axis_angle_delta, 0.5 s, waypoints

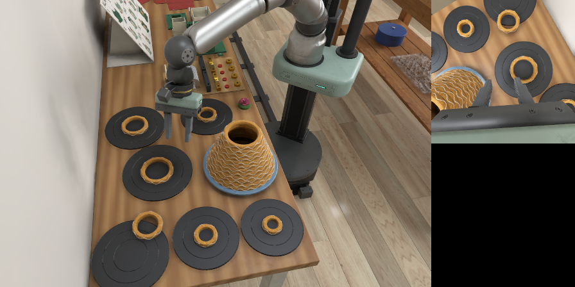R 756 -130 974, 33 9 -94, 26 -97 0, 43. Camera 1236 255 1621, -58 -33 -75, -49 87 0

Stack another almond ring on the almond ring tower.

position: 3.8 -5.7 -8.2; rotation: -0.07 -0.85 -0.52 0.3
